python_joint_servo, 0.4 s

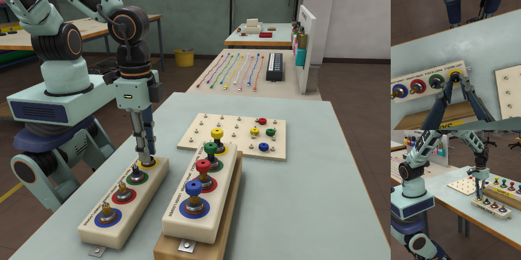R joints 81 38 64 120 -46 51 9, 384 -203 935, 0 0 -100, -1 100 0, 21. Torso joints 368. Base. Camera 661 -720 1277, -26 85 -46, 96 27 -3
arm.servo_j([1.420, 0.671, 1.118, 2.096, -0.798, 0.888, 0.162])
arm.gripper.move(0.021)
torso.move(0.368)
base.move(0.000, 0.000, 0.000)

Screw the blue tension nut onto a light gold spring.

arm.servo_j([1.456, 0.652, 1.172, 2.080, -0.764, 0.931, 0.139])
